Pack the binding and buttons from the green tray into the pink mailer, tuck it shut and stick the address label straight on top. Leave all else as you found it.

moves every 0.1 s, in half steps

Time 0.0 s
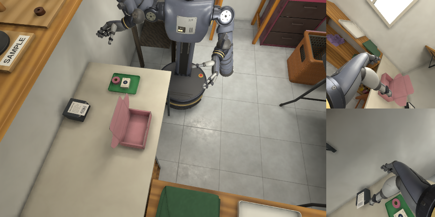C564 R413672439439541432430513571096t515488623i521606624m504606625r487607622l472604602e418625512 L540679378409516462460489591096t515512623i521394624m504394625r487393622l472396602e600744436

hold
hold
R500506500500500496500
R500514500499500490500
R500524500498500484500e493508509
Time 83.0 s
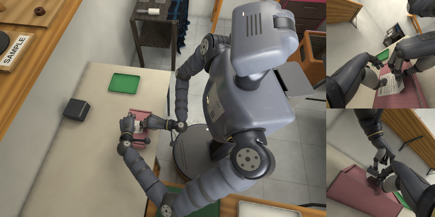C564 R464734332424564511437423510000t515540624i524551625m507552624r490543556l478542550e523711404 L451729336496591542509542410036t515479624i524428625m507427625r490460566l479461560e504682236

L504532504
L500524502
R500500500 L492514501
L486512502500502500500
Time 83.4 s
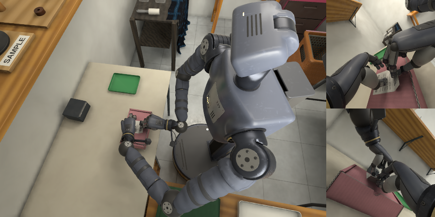C564 R464734332424564511436423510000t515540624i524551625m506552624r490543556l478542550e523711404 L451733336496591542509542410035t516477624i524428625m507427625r490460566l479461560e505685238

L475510505
L469510505
L467508504t496505501
L467506504t495506501
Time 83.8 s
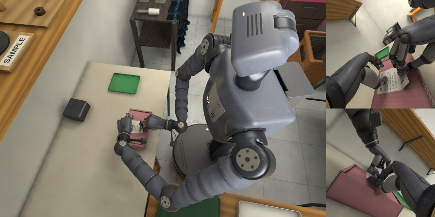C564 R464734332424564511436423510000t515540624i524551625m506552624r490543556l478542550e523711404 L446734337496591542509542410031t518474623i524428625m507427625r490460566l479461560e503685243

L473506503t494508502
L480506502t494508502
Lt493509501
Lt493510501
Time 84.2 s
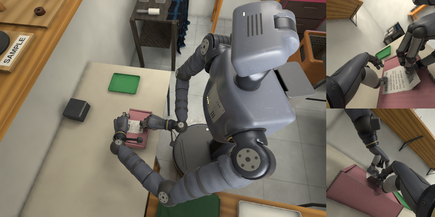C564 R464734332424564511436423510000t515540624i524551625m506552624r490543556l478542550e523711404 L442733338496591542509542410032t518475624i524428625m507427625r490460566l479461560e501685247

L496510498t492510500
Lt492511501
Rt501506498i499496499m499496498 Lt492511500
Rt500502499i500499499m500499499 Lt492512501
R498498500t500499500i500501500m500501500 Lt492512500
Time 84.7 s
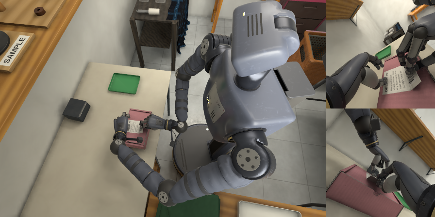C564 R464734332424564511437423510000t515539624i524551625m506552624r490543556l478542550e523711404 L442733339496591542509542410034t516476624i524428625m507427625r490460566l479461560e501685247

Rt500498500i500503500m500502500
Rt500497500i500504500m500504500 Lt492512500
Rt500496500i500505500m500505500 L496510496t493512501
Rt500490500i500511500m500509501r500498504l500498504 Lt493512501
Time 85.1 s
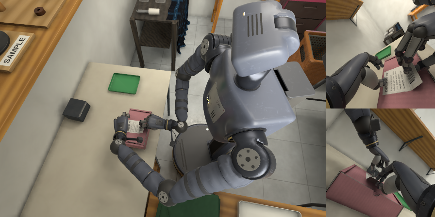C564 R464734332424564511437423510004t515536624i524555625m506556624r490543556l478542550e523711404 L442733339496591542509542410034t515477624i524428625m507427625r490460566l479461560e501685247

Rt500490500m500508501r500499504l500499503 Lt493513501
Rt500490500r500498507l501498506
Rr500500504l500499503 Lt494513500
Rt500494500r500500504
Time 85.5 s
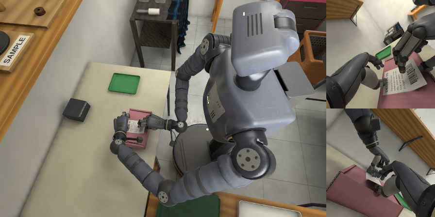C564 R463734332424564511437423510021t515528624i524564625m506564625r490541563l478539556e523711404 L442733339496591542509542410035t514478624i524428625m507427625r490460566l479461560e501685247

Rm500501500r500500502l500500502
R502498498t500495501r500500502
hold
R502498498r500499501l501500502 Lt495512501
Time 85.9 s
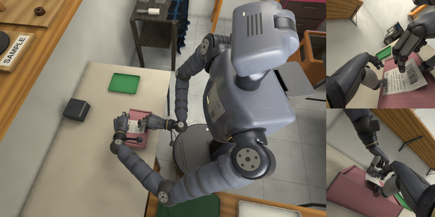C564 R463733332424564511437423510024t515526624i524564625m506564625r490541565l478539558e523711404 L442733339496591542509542410036t514479624i524428625m507427625r490460566l479461560e501685247

R500498500r500499501
R502498500t500498501r500499501 Lt496512501
R506500499t500499501
R514500498
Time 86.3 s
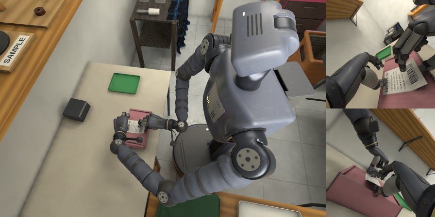C564 R465733332424564511437423510025t515525625i524564625m506564625r490540566l479539559e523711404 L442733339496591542509542410036t514478624i524428625m507427625r490460566l479461560e501684247

R523500495t500501500e504502496
R527502495500498500500t500502500
R532508500500486496500t500504499 Lt497513500
R540514504501470492500t500504499
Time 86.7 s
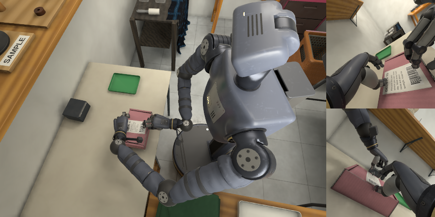C564 R472734331425566505434425505022t515527625i524564625m506564625r490540566l479539559e525711406 L442733339496591542508542410036t514478624i524428625m507427625r490460566l479461560e501685247

R545518509501456490500 L498502496494500501500
R543522511501448490500e488452589 L499492494485502506500
R529532511501444490500e476442586 L499496492466504512500
R513540510501444490500e472440573 L499506492452506519500t501501501e454424497
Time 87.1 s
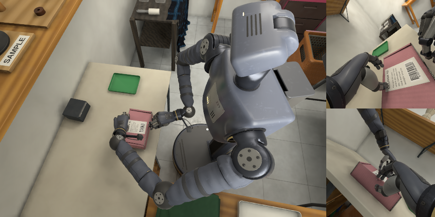C564 R480740332433571478433430477021t515529624i524564625m506564625r490540566l479539559e523701424 L441733337491596525504525403048t511491625i524428625m507427625r490460566l479461560e498679245

R499544508503450490500e472446555 L501512494454506517500t503491500e459430509
R491544507503460492500e474456535 L503516494464504512500t503489500
R487530505500476496500 L511516495481502506500t502491499
R488512503 L521512494494500501500
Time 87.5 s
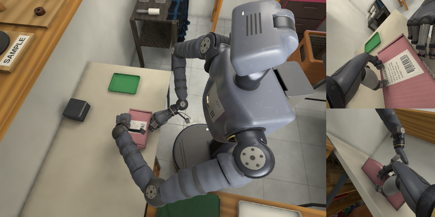C564 R479748333444574463438433460020t515529624i524564625m506564625r490540566l479539559e518692432 L442735335483598504501504400038t512481624i524428625m507427625r490460566l479461560e491668247

L533512492498500498500t503495500
Rm500501501 L541510493499500494500t504497500
R494502501 L543510493i500499500
L545512493501500494500
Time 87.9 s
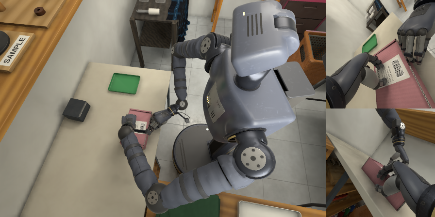C564 R479748333444574463438433460020t515529624i524564625m507563625r490540566l479539559e518692432 L449736334485599503501503400034t514477624i524428625m507427625r490460566l479461560e493668243

Rm500502501 L545510491501500492500t503500500
L546510489499502492500t504501501
L545510491t504502501
L543510493499500494500t504503501
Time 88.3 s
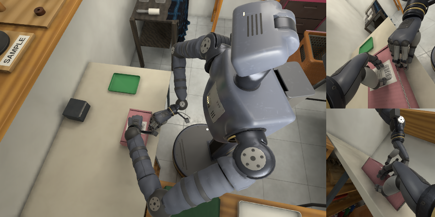C564 R479748333444574463438433460020t515529624i524564625m507564625r490540566l479539559e518692432 L460736332488599503501503400034t514476624i523428625m507427625r490460566l479461560e495668238

Rm499502501 L537510492
L529510493t505503501
Rm499502501 L517508496500500496500t505504501
hold
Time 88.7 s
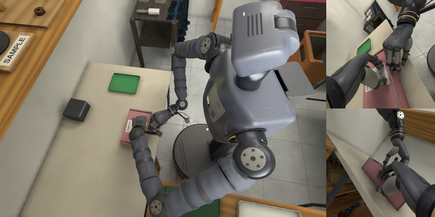C564 R479748333444574463438433460020t515529624i524564625m506564626r490540566l479539559e518692432 L464736331490600502501502400035t515478624i524428625m507427625r490460566l479461560e496668236

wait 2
Rm500502500 Lt503503500
hold
L498502498t502503500
L496494500e496492500
L477486504500500502500
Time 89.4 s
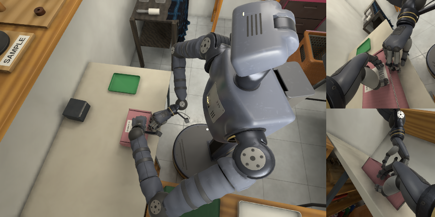C564 R478748333444574463438433460021t515529624i524564625m506565625r490540566l479539559e518692432 L464736331491600502501502400038t518480624i524428625m507427625r490460566l479461560e495667236

L451482509499500506500t498499500
L432486513497500508500t497498500
L426492514495502509500
L428500512495502509500
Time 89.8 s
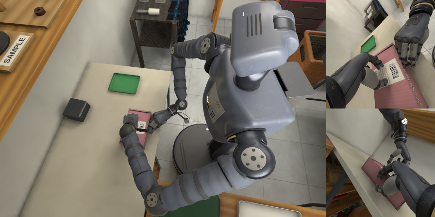C564 R478748333444574464437433460021t515529624i524564625m506565626r490540566l479539559e518692432 L453733333487599500500500400037t516480625i524428625m507427625r490460566l479461560e492665242

L439510509497500508500
Rm499500500 L463516506497500506500
Rm500499500 L490518501
L515514496500500500500e503500492
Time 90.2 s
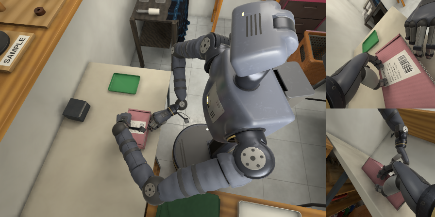C564 R478748333444574464437433460021t515529624i524564625m506565626r490540566l479539559e518692432 L442735335482598498500498400036t515479625i524428625m507427625r490460566l479461560e490667249

L533514492498500496500
L546514489499500494500
L552514488497500494500
L554512488497500494500i502498501
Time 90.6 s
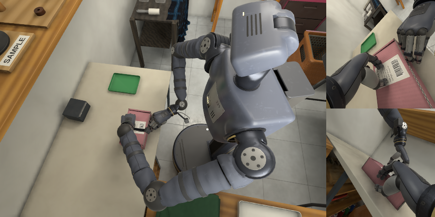C564 R478748333444574464437433460021t515529624i524564625m506565626r490540566l479539559e518692432 L448736334484599499500499400036t515479625i523429625m507427625r490460566l479461560e492666244

L554512488497500494500
L552512488497500494500
L549512489i502498501e506498483
L544512489496500496500e504496486
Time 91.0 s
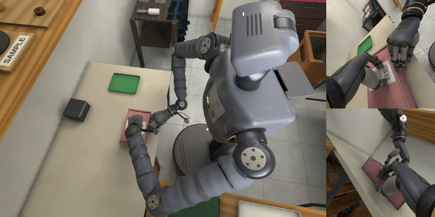C564 R478748333444574464437433460021t515529624i524564625m506565626r490540566l479539559e518692432 L459736332487599498501498400036t515479625i523429625m507427625r490460566l479461560e493666239

L535512492497502494500i502497501
L525512493i501497501
hold
hold
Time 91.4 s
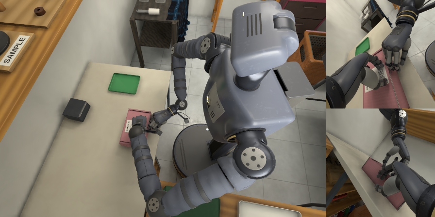C564 R478748333444574464437433460021t515529624i524564625m506565626r490540566l479539559e518692432 L464736331490599498500498400037t515479625i524428626m507427625r490460566l479461560e494666237

hold
hold
R506496499t500491500i500509500m500509500 L504504496496500500500t500506500i501491500m500494500
R514488500t500486500i500514500m500514500 L504494496i501489500
R523474507 L503476492t500505500i501489500
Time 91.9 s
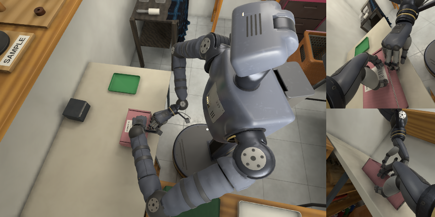C564 R479747333444574464437433460035t515522624i524572625m506572626r490540566l479539559e518692432 L465736330490599496500496400046t515483625i525421626m507423625r490460566l479461560e494665237

R528460515 L500458482i499497500
R525446531 L494454461i499503500
R519436544 L490458443
R515434548e512442552 L489460434i500503500
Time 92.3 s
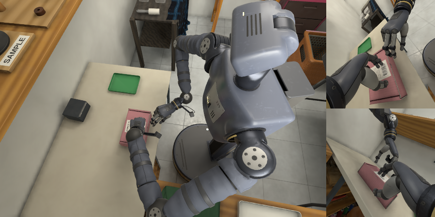C564 R485735339444574464437433460048t515515624i524578625m506579626r490540566l479539559e522685441 L464726323490599496500496400049t515485625i524420626m507421625r490460566l479461560e496660229

R515436548e513438550 L489462432i500502500
R515438548500500500500 L489462434
R515442544 L491466441
R510456533 L493476457
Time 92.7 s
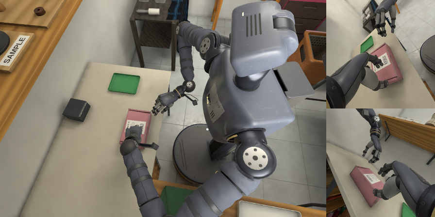C564 R488721350444574464437433460048t515515624i524578625m506579626r490540566l479539559e526671452 L461718308490599496500496400048t515485625i524422626m507421625r490460566l479461560e502655218

R506474521 L495484473
R501488508 L498494486
R500498502
hold
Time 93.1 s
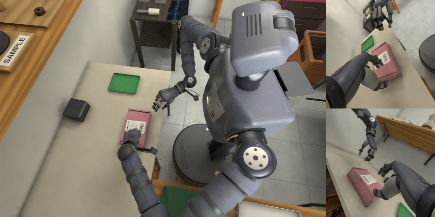C564 R489718352444574464437433460048t515515624i524578625m506579626r490540566l479539559e527667454 L461716304490599496500496400048t515485625i524422626m507421625r490460566l479461560e503654216

hold
hold
hold
R500500500
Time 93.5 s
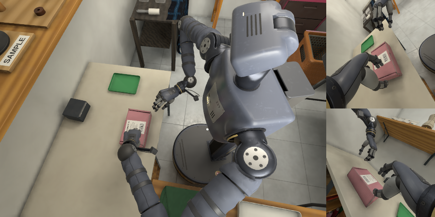C564 R489718352444574464437433460048t515515624i524578625m506579626r490540566l479539559e527667454 L461716305490599496500496400048t515485625i524422626m507421625r490460566l479461560e503654216

hold
hold
hold
hold
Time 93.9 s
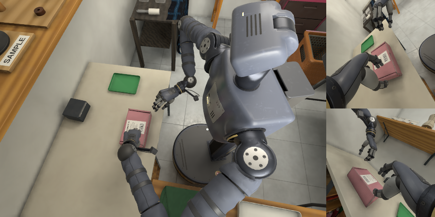C564 R489718352444574464437433460048t515515624i524578625m506579626r490540566l479539559e527667454 L461716305490599496500496400048t515485625i524422626m507421625r490460566l479461560e503654216

done
